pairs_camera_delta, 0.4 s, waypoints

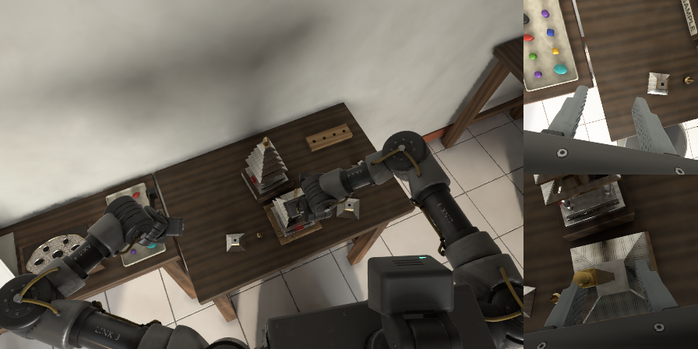R 110 90 1279, -19 -1 98, 92 -35 17, 55. L -262 148 1110, 3 13 99, 100 3 -3, 52. Base. Camera 2095, -2 -47 -88

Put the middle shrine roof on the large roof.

R: position x=+18 y=+9 z=-37 rotation rx=-0.1 ry=-0.4 rz=-0.3 grip=+1 | L: position x=+0 y=+0 z=+0 | base forward=+0 left=+0 turn_left=+0.0
